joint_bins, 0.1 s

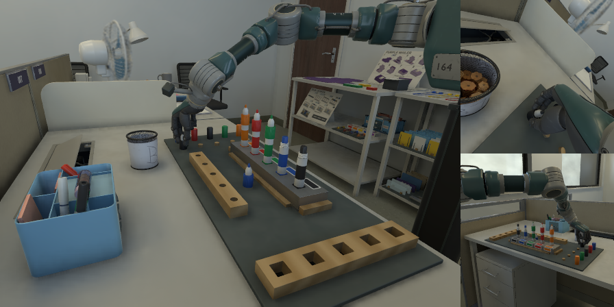R joints 93 39 -124 66 -113 71 -68, 655 -380 36, 1 0 -100, 27 -96 0, 15, tips 14 33 126, 22 64 125, 4 63 123, -10 40 66, -21 39 59. Torso joints 621. Base. Camera 841 393 304, -38 -85 -36, -92 40 3

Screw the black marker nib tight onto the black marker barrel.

132 130 128 135 127 130 127 1 128 128 128 128 128 128 128 128 128 128 128 128 128 128 128 128 128 128 128
